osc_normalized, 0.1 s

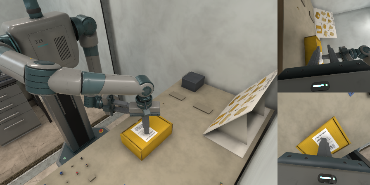R 678 83 89, 1 0 -100, -76 -65 0, 0. L 544 133 114, 90 43 -6, 7 0 100, 33. Base. Camera 1050 -301 715, -58 56 -60, 73 68 -8

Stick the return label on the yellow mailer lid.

[0.001, 0.000, -0.003, 0.000, 0.000, 0.000, 0.99, -0.005, 0.123, 0.016, -0.003, 0.004, 0.004, 0.38, 0.000, 0.000, 0.000]
